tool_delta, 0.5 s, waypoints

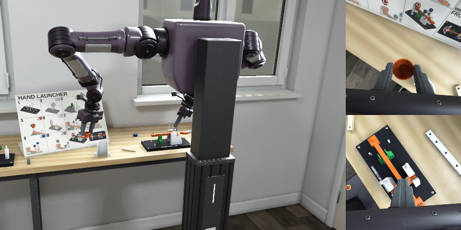R 45 597 1736, -41 91 7, 17 0 98, 0. L -376 585 1538, -25 95 18, 65 3 76, 37. Base. Camera 709, 1 30 95, 100 -5 0

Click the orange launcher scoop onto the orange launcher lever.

R506497504500500500500 L456618469483499541491 B500501500
